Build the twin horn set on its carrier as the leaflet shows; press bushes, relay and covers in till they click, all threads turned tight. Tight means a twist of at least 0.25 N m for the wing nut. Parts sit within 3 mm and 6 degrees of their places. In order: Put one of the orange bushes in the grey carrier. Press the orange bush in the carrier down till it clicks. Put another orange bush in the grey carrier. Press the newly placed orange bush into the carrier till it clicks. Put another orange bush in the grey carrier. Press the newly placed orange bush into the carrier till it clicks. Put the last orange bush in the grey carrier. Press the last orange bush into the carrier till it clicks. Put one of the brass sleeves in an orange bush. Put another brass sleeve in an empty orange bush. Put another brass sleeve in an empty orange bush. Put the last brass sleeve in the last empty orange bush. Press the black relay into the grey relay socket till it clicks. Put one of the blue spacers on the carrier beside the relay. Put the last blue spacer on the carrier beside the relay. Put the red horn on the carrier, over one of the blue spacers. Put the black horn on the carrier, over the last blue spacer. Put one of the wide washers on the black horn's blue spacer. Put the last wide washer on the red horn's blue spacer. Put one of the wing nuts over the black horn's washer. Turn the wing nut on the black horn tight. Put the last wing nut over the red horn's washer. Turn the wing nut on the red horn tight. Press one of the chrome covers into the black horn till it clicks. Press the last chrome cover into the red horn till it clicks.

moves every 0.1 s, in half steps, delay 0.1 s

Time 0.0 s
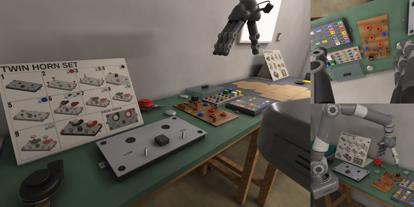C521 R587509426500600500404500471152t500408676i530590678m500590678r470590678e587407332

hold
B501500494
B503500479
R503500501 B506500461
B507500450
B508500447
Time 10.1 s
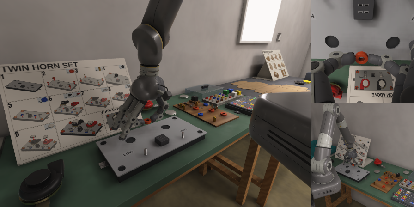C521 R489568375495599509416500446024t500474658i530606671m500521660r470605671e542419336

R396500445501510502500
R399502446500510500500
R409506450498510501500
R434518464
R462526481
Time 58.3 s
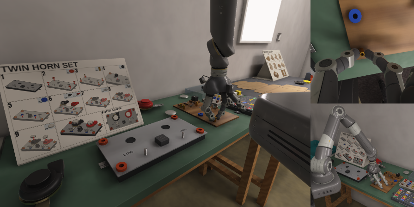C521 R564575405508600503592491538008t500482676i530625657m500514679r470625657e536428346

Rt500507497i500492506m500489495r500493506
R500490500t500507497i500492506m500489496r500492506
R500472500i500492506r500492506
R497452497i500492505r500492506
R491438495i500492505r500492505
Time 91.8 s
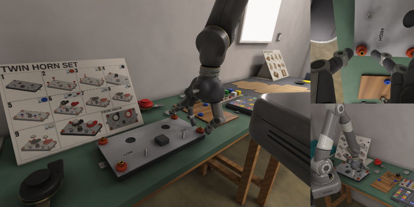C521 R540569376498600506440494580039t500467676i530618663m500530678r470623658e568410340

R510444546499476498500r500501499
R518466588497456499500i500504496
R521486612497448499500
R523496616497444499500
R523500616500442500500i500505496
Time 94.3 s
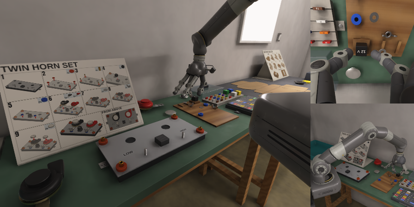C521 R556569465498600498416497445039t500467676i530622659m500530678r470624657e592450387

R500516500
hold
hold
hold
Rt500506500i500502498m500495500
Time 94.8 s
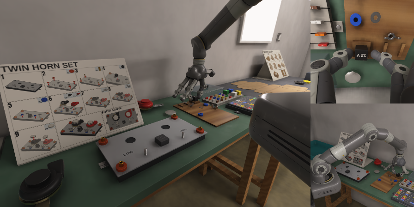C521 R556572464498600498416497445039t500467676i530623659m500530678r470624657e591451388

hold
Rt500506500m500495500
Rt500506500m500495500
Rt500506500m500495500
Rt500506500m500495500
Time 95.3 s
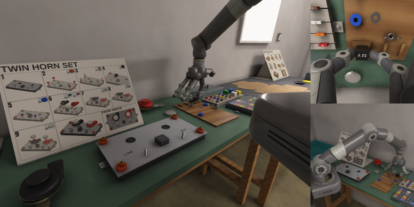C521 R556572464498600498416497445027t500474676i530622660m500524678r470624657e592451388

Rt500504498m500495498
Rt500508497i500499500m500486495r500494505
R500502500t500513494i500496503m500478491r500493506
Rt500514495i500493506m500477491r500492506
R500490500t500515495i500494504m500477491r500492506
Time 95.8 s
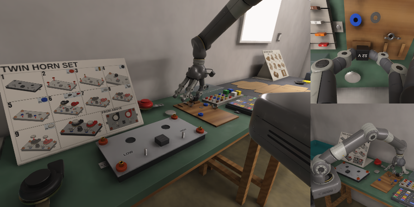C521 R556572464498600498416497445023t500476676i530617664m500522678r470620661e592451388

R500470500t500514495i500496503r500492506
R499450496i500496503r500492505
R496436491i500494504r500492505
R487442473500518500500i500497502r500492505
R474462446500550500500r500492505e491446462
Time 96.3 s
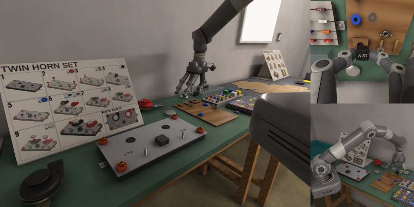C521 R556563464498600499416497445022t500477676i530609670m500522678r470608669e592446385

R463484422500570500500i500499500r500492505e468438452
R455494410498578501500e436434442
R453498405498580501500i500498501r500496502e431440439
R453498405499580498500i500495503
R456498406499580498500
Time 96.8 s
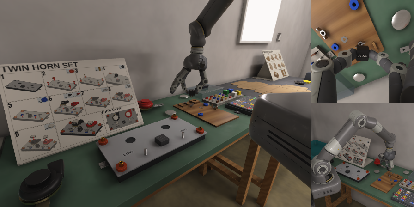C521 R545558443497600500400497505022t500477676i530606671m500522678r470598675e581429371

R455500404498582501500
R453500405498582501500r500498500
R454500406498580501500
R455500408498578501500
R455500410498576501500
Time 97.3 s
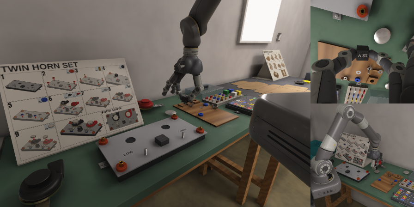C521 R532558414498600502439497579022t500477676i530601674m500522678r470595676e566417351

R455500408500576500500
R455500408499576498500
R455498408497576499500
R457500409498576501500
R458500411500576500500
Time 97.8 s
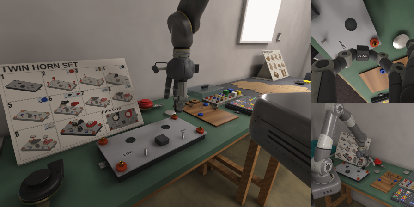C521 R520557391500600502500498600022t500477676i530601674m500522678r470595676e558413338

R456500412500576500500
R458500416498576501500
R461502419498576501500
R465506430500566500500
R474514446500542500500
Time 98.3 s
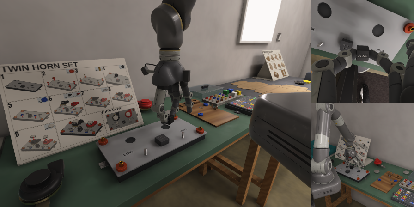C521 R509558367502600502567498574022t500477676i530601674m500522678r470595676e552411324

R485516467498520501500
R493510488498508501500
hold
hold
hold
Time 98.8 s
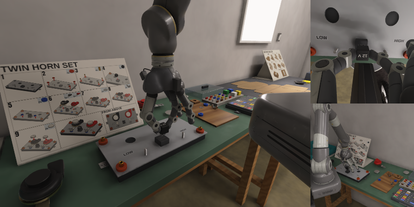C521 R505560359502600501581498558022t500477676i530601674m500522678r470595676e548411321

R500500500
R497506499
R497510499
R498510501
R498508501
R500510500
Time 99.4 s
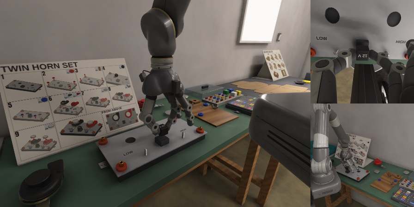C521 R504562359502600501581498558022t500477676i530601674m500522678r470595676e547412321

R500510500
R500510500
R500508500
R500508500
R500500500
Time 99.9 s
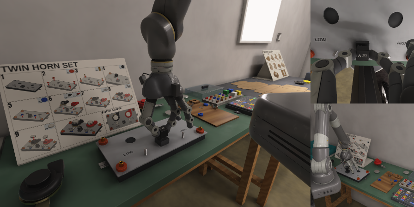C521 R504564359502600501581498558022t500477676i530601674m500522678r470595676e545413322

hold
hold
hold
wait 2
R500506500t500517494i500500499m500471488r500501500
R500512500t500527488i500501499m500457477r500503499
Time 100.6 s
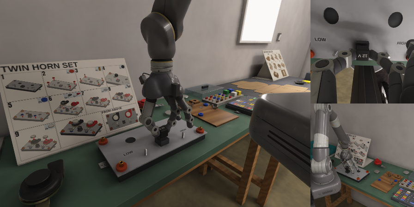C521 R504564359502600501581498558022t500477676i530601674m500522678r470595676e545413322

R500516500t500532484i500499500m500451470r500501500
R500518500t500532484i500496502m500451470
R502520499502500499500r500498501
R502524499t500532484i500496502m500451472
R503526501
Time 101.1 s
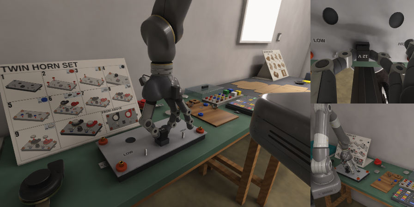C521 R504566359502600502581497558020t500478675i530598675m500522677r470596676e544414322

R501526502
hold
hold
R501504502t500524489i500499500m500461481
R501490502t500508497m500485496
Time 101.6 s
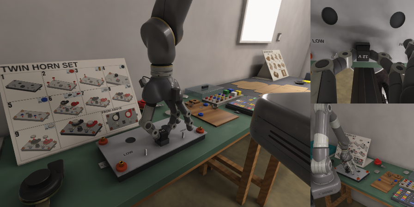C521 R504566359502600502581497558021t500478675i530596676m500522677r470595676e543414322

R501488502t500500499i500501500m500501500
R501486502t500499500i500501500m500502500
R501474502t500498499m500503499
R500466500
R500466500
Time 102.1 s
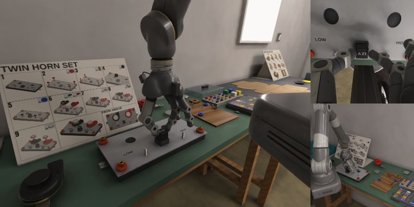C521 R504562359502600502581497558026t500475675i530596676m500525677r470595676e546413321

R500472500t500498500i500513493m500501500r500513493
R500484500t500497501i500520488m500501501r500519489
Ri500520487m500501501r500520488
Rt500497501i500515488m500501501r500516489
Ri500510492r500511491
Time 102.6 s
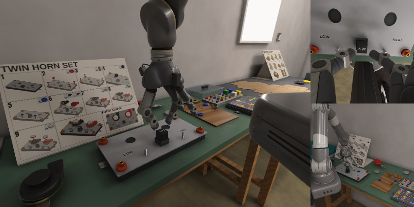C521 R504557359502600502581497558031t500472675i530616664m500527678r470615665e550410319

Ri500507494r500507494
hold
Rt500496502m500503501
Rt500481506m500518504r500501499
Rt500459506m500541505
Rt500445500m500550501
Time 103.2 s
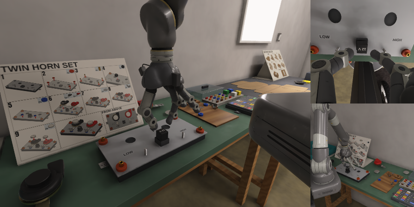C521 R504557359502600502581497558042t500466678i530624657m500532680r470624658e550410319

Rm500545495
Rm500527494
Rt500486495
hold
hold
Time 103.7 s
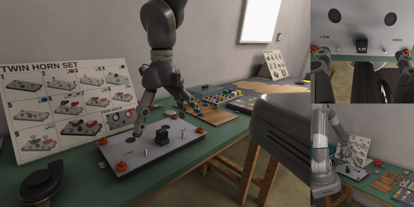C521 R504557359502600502581497558152t500413678i530624657m500589679r470624657e550410319

R509500512500504500500t500505499m500492500
R520502522500510500500t500510499m500488500
R529502536498514501500t500511499m500489499
R535502544498516501500t500509499m500490499
R543504554500522500500t500507500m500489500
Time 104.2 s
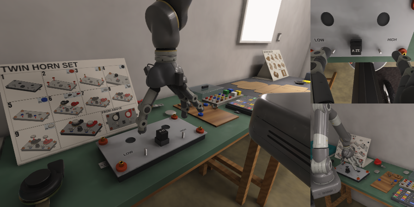C521 R508558364502600501585497553137t500419676i530624657m500578678r470624657e551410321

R550504562501524502500t500507500m500488500
R552504565501526502500t500507500m500488500
R555504567500526500500t500507500m500488500
R555504567500526500500t500507500m500488500
R552504565500526500500t500508500m500488500
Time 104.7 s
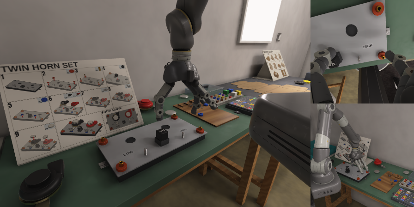C521 R522559381501600500595499532109t500429676i530624657m500561678r470624657e552411329

R552504565500526500500t500509500m500488499
R552504565500524500500t500509499m500488493
R554504565502524499500t500509500m500488488
R554504565503526501500t500510500m500487484
R552504565501526502500t500510500m500489489
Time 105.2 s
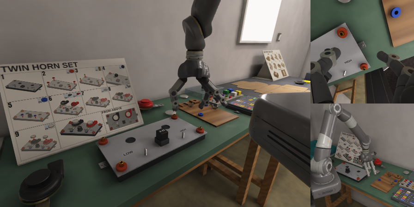C521 R536560399501600500600499508078t500440676i530624657m500541671r470624657e553415338

R552506565500526500500t500510499m500490494
R549508562500526500500t500511491m500498498
R546512555501526502500t500512487m500496499
R537520543503520501500t500512484
R525528531502510499500t500511489
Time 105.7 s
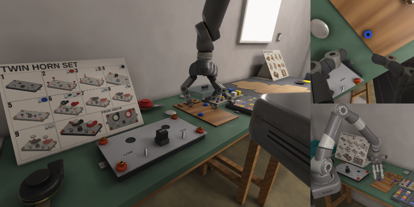C521 R550562416500600499598500483049t500457669i530624657m500529660r470624657e555420350

R514536518500504500500t500509494
R506540510t500507498
R503536503502500499500t500496504i500499501m500495498r500499501
R502530499t500502502i500495505m500485494r500495504
R499518498t500502500i500501500m500500501r500501500
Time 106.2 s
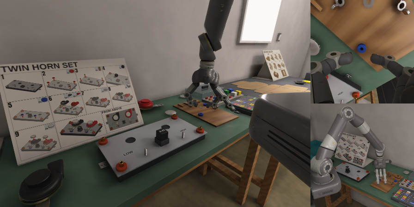C521 R554571421500600500597500478034t500469658i530624657m500526660r470624657e553426358

Rt500504498m500505502
R500498500
hold
R500502500
R500514500
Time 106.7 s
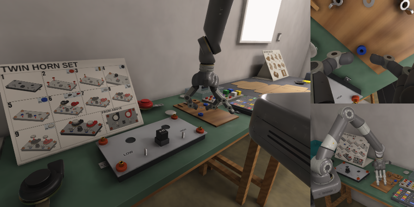C521 R554574421500600500597500478032t500471658i530624658m500526660r470624657e553427359

R499526498
R501528497
R501526497
R500520500
R500514500
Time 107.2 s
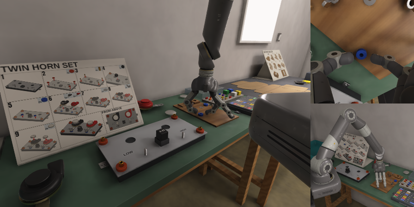C521 R554580421500600500597500478033t500471658i530624658m500527660r470624657e552430363

R500506500
hold
hold
hold
Rt500504500m500496500
Rt500505500
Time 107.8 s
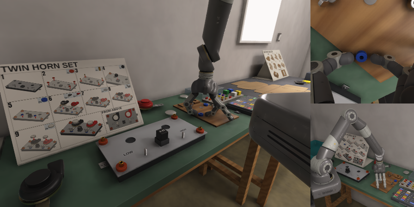C521 R554581421500600500597500478031t500471658i530624658m500526660r470624657e552431364

Rm500495500
Rt500504500m500495500
Rm500496500
Rt500503500m500495500
Rt500499499m500499499
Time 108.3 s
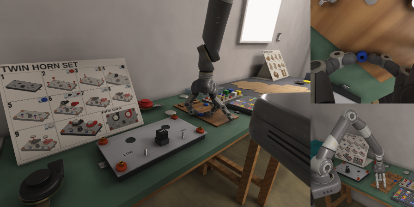C521 R554581421500600500597500478021t500476658i530624658m500520660r470624657e552431364

Rt500500499i500498502m500497498r500495505
R500496500i500494505r500493506
R500462500t500502499i500493506m500496499r500493506
R496428495t500503499i500494505r500493506
R477416470i500495504r500493505
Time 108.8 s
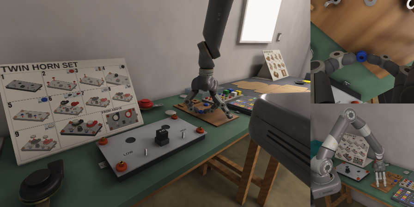C521 R554576421500600500598500478020t500475658i530618663m500519659r470618663e552429362

R456426444r500495504
R436456420
R423486404r500498501
R418500397t500503499r500501499
R418500397
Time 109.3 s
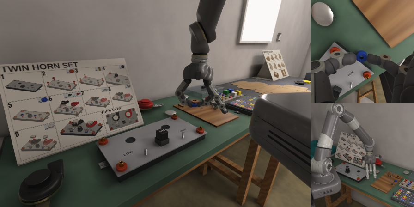C521 R538563401500600501597500478020t500476658i530614666m500519660r470611668e551417342

R421500398r500498501
R419500401
R419500399
R421500398m500496499r500496502
R419500399
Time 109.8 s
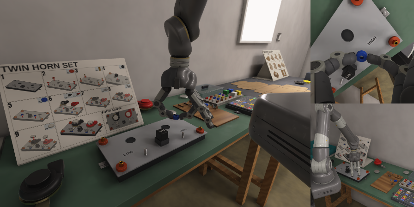C521 R516563373500600501597500478019t500476658i530614666m500519660r470610669e545414324

R419500399r500496502
R423504404
R431508413
R451520438
R473528464
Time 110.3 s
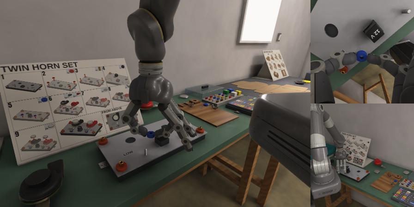C521 R495564347500600501597500478019t500476658i530614666m500519660r470605671e539415309

R488520487
hold
R503500501
hold
R500502500
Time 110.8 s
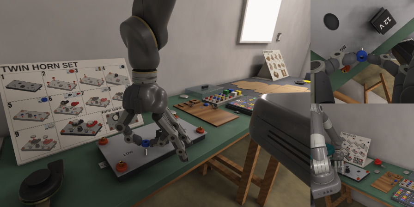C521 R493568344500600500597500478019t500476658i530614666m500519660r470605671e535417308

R499510498
R499520498
R499526498
R500526500
R500522500
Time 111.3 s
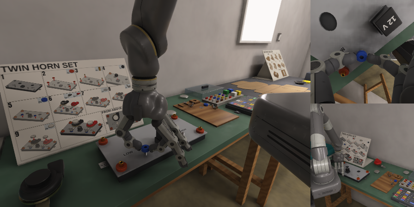C521 R493573344500600500597500478019t500476658i530614666m500519660r470605671e532419309

R502518499
R502512499
hold
hold
R500498500
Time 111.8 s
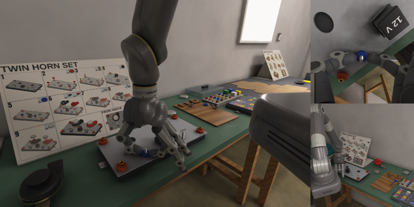C521 R493576344500600500597500478019t500476658i530614666m500519660r470605671e529421310

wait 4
R498500501
hold
hold
Rt500502499m500497498
Rt500501500m500499500
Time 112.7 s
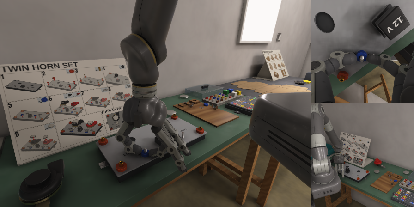C521 R492576344500600500597500478019t500476658i530614666m500519660r470605671e529421310

Rt500499500m500501500
Rt500498500m500502500
Rt500496500m500503500
Rt500495500m500504500
Ri500505496m500506500r500509494
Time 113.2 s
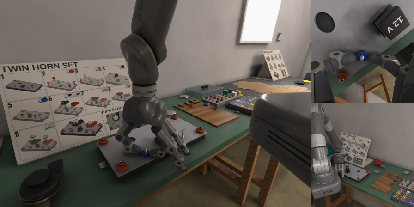C521 R492576344500600500597500478025t500474658i530614666m500522660r470605671e529421310

Rt500498500i500507494m500504500r500513491
Ri500508494r500515489
Ri500506495r500511492
R502494499i500504496
R502462499r500504497
